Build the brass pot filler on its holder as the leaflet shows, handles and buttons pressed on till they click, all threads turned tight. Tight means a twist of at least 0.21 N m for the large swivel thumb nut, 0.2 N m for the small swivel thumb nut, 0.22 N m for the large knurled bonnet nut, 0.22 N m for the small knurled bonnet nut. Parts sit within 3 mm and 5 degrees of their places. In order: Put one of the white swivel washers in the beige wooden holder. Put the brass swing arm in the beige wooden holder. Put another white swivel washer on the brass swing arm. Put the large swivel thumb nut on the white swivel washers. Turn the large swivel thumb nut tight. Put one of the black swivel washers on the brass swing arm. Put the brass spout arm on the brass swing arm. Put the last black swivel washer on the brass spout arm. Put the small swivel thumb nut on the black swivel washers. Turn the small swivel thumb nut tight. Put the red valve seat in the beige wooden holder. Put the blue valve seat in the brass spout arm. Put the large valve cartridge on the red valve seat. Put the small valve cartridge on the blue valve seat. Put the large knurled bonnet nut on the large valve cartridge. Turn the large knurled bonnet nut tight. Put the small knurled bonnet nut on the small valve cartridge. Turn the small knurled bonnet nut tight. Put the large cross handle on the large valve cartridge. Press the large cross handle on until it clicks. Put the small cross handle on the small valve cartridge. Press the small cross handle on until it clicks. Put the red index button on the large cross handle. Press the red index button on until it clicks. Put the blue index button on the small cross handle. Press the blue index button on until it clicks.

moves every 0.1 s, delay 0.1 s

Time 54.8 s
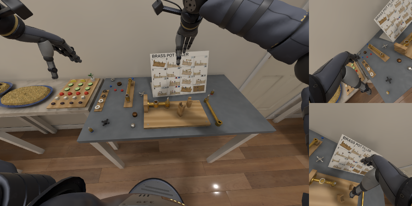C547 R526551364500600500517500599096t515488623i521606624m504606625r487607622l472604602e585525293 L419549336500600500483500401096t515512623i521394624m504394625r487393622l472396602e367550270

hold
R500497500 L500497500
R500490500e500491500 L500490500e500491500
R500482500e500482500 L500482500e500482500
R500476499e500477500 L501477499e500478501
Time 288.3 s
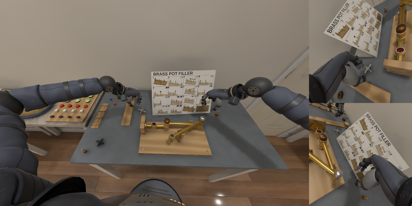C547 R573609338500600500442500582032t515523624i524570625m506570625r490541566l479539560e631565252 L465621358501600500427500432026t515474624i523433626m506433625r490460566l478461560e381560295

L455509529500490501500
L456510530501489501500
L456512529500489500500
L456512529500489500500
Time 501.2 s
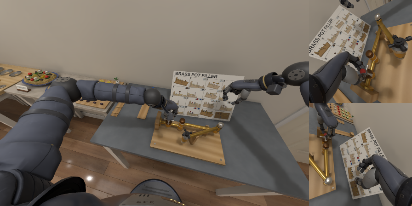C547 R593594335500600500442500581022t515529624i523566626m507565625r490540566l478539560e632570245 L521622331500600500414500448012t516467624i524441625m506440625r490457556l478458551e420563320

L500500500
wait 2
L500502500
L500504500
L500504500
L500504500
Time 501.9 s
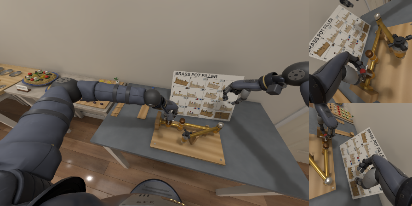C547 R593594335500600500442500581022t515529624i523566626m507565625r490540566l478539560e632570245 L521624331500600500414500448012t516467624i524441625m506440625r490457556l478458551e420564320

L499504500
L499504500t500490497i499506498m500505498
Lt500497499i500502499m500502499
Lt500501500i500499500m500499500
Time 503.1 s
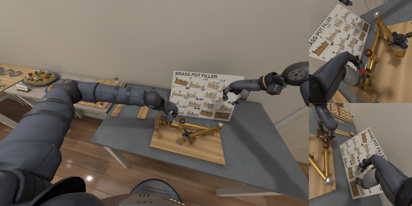C547 R593594335500600500442500581022t515529624i523566626m507565625r490540566l478539560e632570245 L521625331500600500414500448023t515472624i524434625m506434625r490459560l478460554e420565319

Lr500500504
Lr500500502l500500502
L500499500r500500502
L500496500r500500502
L500492500r500500502l500500502
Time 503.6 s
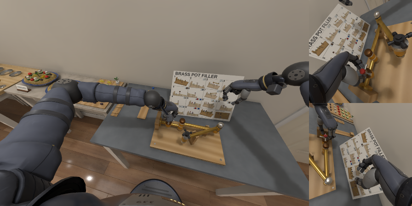C547 R593594335500600500442500581022t515529624i523566626m507565625r490540566l478539560e632570245 L521625331500600500414500448024t515472624i523433625m506434625r490459564l478461558e420565319

L500491500r500501501
L500493500l501500501
L500496499l501500501
hold
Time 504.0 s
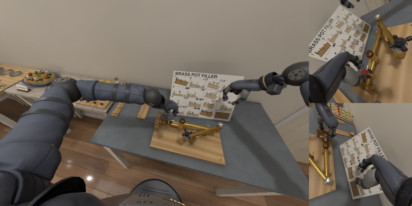C547 R593594335500600500442500581022t515529624i523566626m507565625r490540566l478539560e632570245 L521622331500600500414500448024t515472624i523433625m506434625r490460566l479461559e420563320

hold
Lt500497500i500504500m500504500
Lt500496500i500505500m500505500
Li500505500m500505500
Lt500497500i500505500m500505500
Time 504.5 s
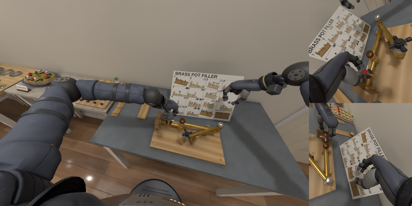C547 R593594335500600500442500581022t515529624i523566626m507565625r490540566l478539560e632570245 L521622331500600500414500448017t515470624i523437625m506438625r490460566l479461560e420563320

Lt500497500i500505500m500505500
Lt499497500i500505500m500505500
Lt499497500i500505500m500505500
Lt500496500i500505500m500505500
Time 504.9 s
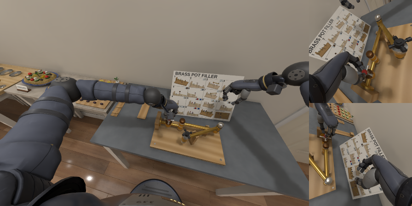C547 R593594335500600500442500581022t515529624i523566626m507565625r490540566l478539560e632570245 L521622331500600500414500448008t515466624i523443626m506443626r490460566l479461560e420563320

Lt500496500i500506500m500505500
Lt500496501m500504500
Lt500496500
L498499500t500495500
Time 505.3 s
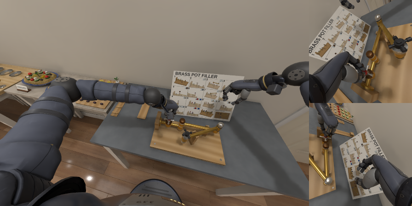C547 R593594335500600500442500581022t515529624i523566626m507565625r490540566l478539560e632570245 L521622331500600500414500448000t515462625i524449626m506449626r490460566l479461560e420563320

L497499499t500496499i500502499m500502499
L498501499t501490497i499505498m500505498r500499498l500500498
L500505500t501485494i498507497m499507496r500500497
L500508500t501492497i499504499m499504498r500500497l501500497
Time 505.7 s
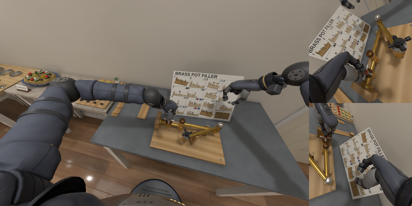C547 R593594335500600500442500581022t515529624i523566626m507565625r490540566l478539560e632570245 L520622331500600500414500448000t515459624i524450625m507450625r490460565l479461559e419563319

L500508500t500497499i500501499m500501499r500500497
L499510499r500500497l500500498
L499513499l500500498
L498515499t501493498i499502500m500502500r500499499l500499498
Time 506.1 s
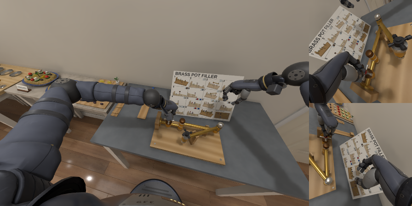C547 R593593335500600500442500581022t515529624i523566626m507565625r490540566l478539560e633570246 L521623332501600501414501448000t515460624i524452624m506452624r490460561l479461556e419565320

L498517499t502485494i498505498m499505497r499499499
Lt503478491i498507497m499508496r499499498l500499498
L497518499t503479491i498507497m499509496r500499497
Lt503484494i499506498m499506497l500499498
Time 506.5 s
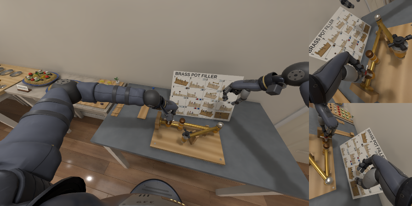C547 R593593335500600500442500581022t515529624i523566626m507565625r490540566l478539560e633570246 L521623332502600502414502448000t514460624i523453624m506453624r490459559l479459554e419565320

Lt502490496i499503499m499502499r500499499l500500499
L497516498t501492498i500501500m499501500r500500501l500500501e501502500
L497508498r500500502l500501502
L497499498i500499500m500500499r500500503l501501502
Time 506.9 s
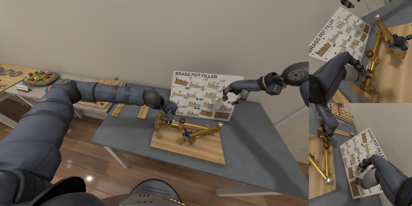C547 R593594335500600500442500581022t515529624i523566626m507565625r490540566l478539560e633570246 L521623332501600501414502448000t514460624i523454624m506453624r490459558l478459553e419564320

L495491499t501493498i500499500m500500499l501501502
L492484502500498500500t501494498m500500499r500501502
L482486505500494500500t501492497m500501499r500501502l500500502
L470492510500489500500t502491497i499501499m500502499r500500501l500500501
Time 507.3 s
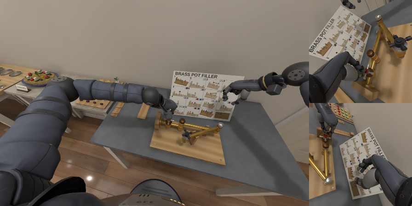C547 R593594335500600500442500581022t515529624i523566626m507565625r490540566l478539560e632570245 L518619332500600500416500446000t514460625i523453625m506451624r490459561l479460555e415561318

L461497515500485500500t502489496i499502499m500504498r500500499l500500499
L457500517500483500500t502486495i499503498m500505498r500499498e469497485
L456503518500483500500t502485494i499504498m499506497r500499498l500499498e471496484
L457504519500483500500t502489496i499502499m499504499r500500497l500499498
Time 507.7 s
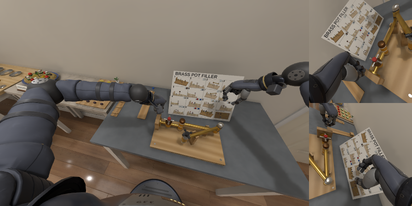C547 R593594335500600500442500581022t515529624i523566626m507565625r490540566l478539560e633570245 L501618338500600500430500428000t514459624i523453624m506451624r490459561l479460555e402560312

L458504519500482500500t501497499i501497500m500499500r499500497l500499498
L458506519500482500500r499500499l500500499
L458509520500483501500r500500501l501500501
L459511520500483501500r500500502
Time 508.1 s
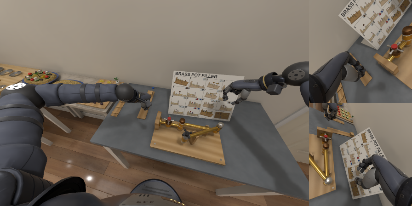C547 R593593335500600500442500581022t515529624i523566626m507565625r490540566l478539560e632570245 L482620347501600500452501412000t514460624i523453625m506450624r490459558l478459553e391561304

L463511518500485500500e486501487
L469510515500488500500e490500490
L477508511500491500500t500496498
L485506507500494500500m500501500
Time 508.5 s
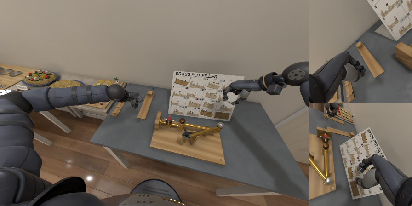C547 R593594335500600500442500581022t515529624i523566626m507565625r490540566l478539560e633570245 L467625355500600500471500404000t514460624i523453625m506450624r490459560l479459554e386562299

L493503503l500501500
L498501501500499501500
hold
L501500500
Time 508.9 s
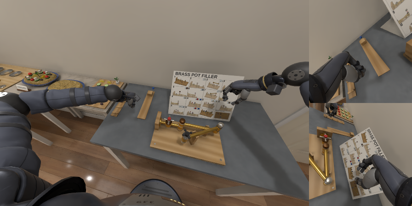C547 R593594335500600500442500581022t515529624i523566626m507565625r490540566l478539560e632570245 L464626356500600500475500403000t514460624i523453625m506451625r490459560l478460554e385563299

Lt500496499i501497500 B501500499
B509500489
B524499472
R502502502 L502501503 B538498454
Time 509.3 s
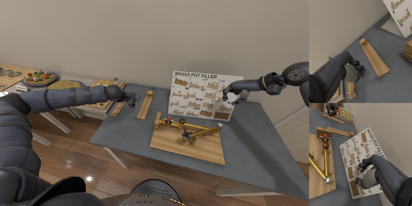C547 R593593335500600500442500581022t515529624i523566626m507565625r490540566l478539560e634570247 L465626357500600500475500403000t514460624i523453625m506451625r490459560l478460554e388563304

L505503506 B546498446
R504504505 B546498447
B539498455
B525499470
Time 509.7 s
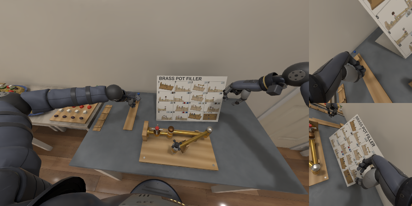C548 R593594334500600499442501581022t515529624i523566626m507565625r490540566l478539560e633570243 L465627355500600499475499403000t514460624i523453625m506451625r490459560l478460554e387562301

L497497494
R496496495 L495497494
hold
hold
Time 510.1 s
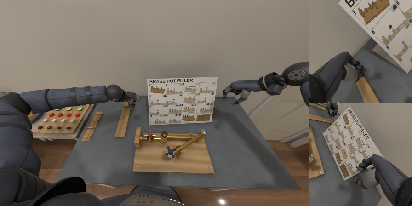C547 R593593335500600500442500581022t515529624i523566626m507565625r490540566l478539560e633570246 L464626356500600500475500403000t514460624i523453625m506451625r490459560l478460554e385563299

hold
hold
hold
Lm500501500
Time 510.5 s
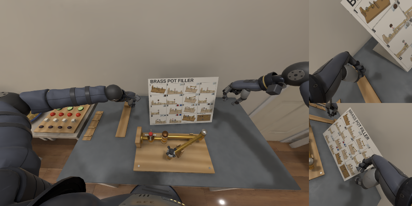C548 R593594335500600500442500581022t515529624i523566626m507565625r490540566l478539560e632570245 L464626356500600500475500403000t514460624i523453625m506451625r490459560l478460554e385563298

hold
hold
Lt500497499i502494502
Lt500505501i503484504m499504495
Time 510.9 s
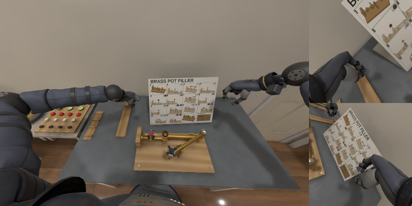C547 R593594335500600500442500581022t515529624i523566626m507565625r490540566l478539560e632570245 L464626356500600500475500403000t514460624i523453625m506451625r490459560l478460554e385563299

Lt499524503i501468504m498511481r500500502l501500501
Lt498533503i495454500m499511464l501500502
Lt500543498i491455495m500503460l500500502
Lt501534495m501496472r500500502
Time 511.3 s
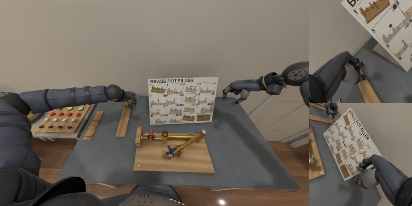C547 R593594335500600500442500581022t515529624i523566626m507565625r490540566l478539560e633570245 L464626356500600500475500403031t513485627i523416629m505463597r490459562l479460556e385563299

Li495486496m501496488r500500502l500500502
Lt501509498m501498496r500500502
Lm501498497r500500502l500500502
Li499499499
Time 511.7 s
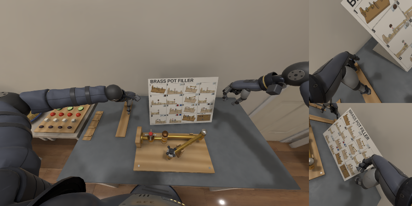C547 R593594335500600500442500581022t515529624i523566626m507565625r490540566l478539560e632570245 L464626356500600500475500403071t514513623i516395624m506458577r490459564l478460558e385563299

L499500501500499500500t501488502i499505502r500501502l501501501
L496498506500496500500i499513502
L492496511500491500500t500487501i499517502
L487494516500487500500t500489500i500513500
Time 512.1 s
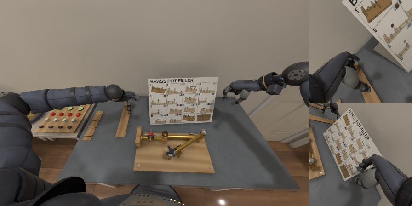C547 R593594335500600500442500581022t515529624i523566626m507565625r490540566l478539560e632570245 L463626358500600500479500402057t516502625i515404626m506456575r490460566l479461559e386563299

L484492519500484500500t499490500i500509500
L483491520500482500500t500489500i500510500
L484492521500482500500t500488500i500511500
L485494521500482500500t500490500i500511500
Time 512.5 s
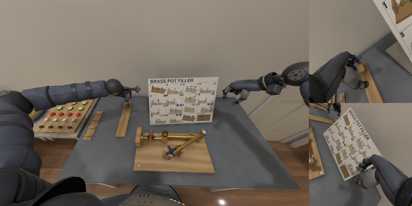C547 R593594335500600500442500581022t515529624i523566626m507565625r490540566l478539560e632570245 L456622366500600500504500400037t515490625i515418626m506456575r490460566l479461559e388562301

L486496522500482500500t500491500i500512500
L487498523500482501500t500491500i500506500
L489502525501482501500t500501499e517500514
L492506527501482500500t501492498i502511497m500500498r500500499e521501516
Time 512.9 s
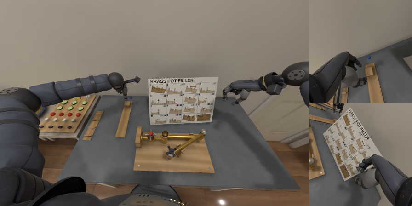C547 R593594335500600500442500581022t515529624i523566626m507565625r490540566l478539560e632570245 L451621376500600499531499405020t515478625i515430626m507456575r490460566l479461559e394562306

L494512529500483500500t500497500i500502500m499500500r499500500e525506517
L497520531500483500500t501490499i501509498m500500499r500500499e530511518
L499526530500483501500t501483496i502515495m500500497r500500497l500500498e534513518
L501529526501487501500t499501500i499497500m500500501r500500501l500500501e533515515
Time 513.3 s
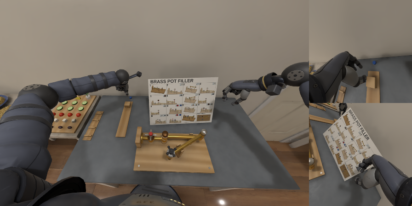C547 R593594335500600500442500581022t515529624i523566626m507565625r490540566l478539560e633570245 L449628389500600499555499416010t516472624i516437624m506456574r490460565l479461559e406566314

L503528520501491500500t499506501r500500501l500500501e527513510
L502522511501495500500m500500502e519512506
L501514505e510507503
L500507501e504503502
